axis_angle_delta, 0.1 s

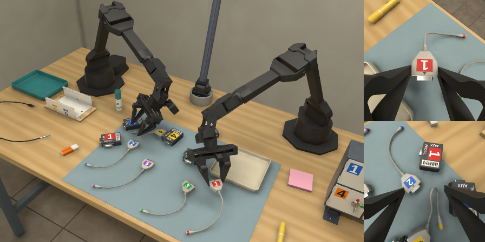R 342 -139 57, 34 -38 -86, -70 -71 4, 66. L 490 197 68, 41 29 -86, 56 -83 -1, 39. Camera 1156 304 828, -74 -25 -62, -35 94 4

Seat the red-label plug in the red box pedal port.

right position: 0.0 0.0 0.0
left position: 0.4 0.0 -0.1; rotation: 0.04 -0.02 1.00 7.8; gripper: 2.9
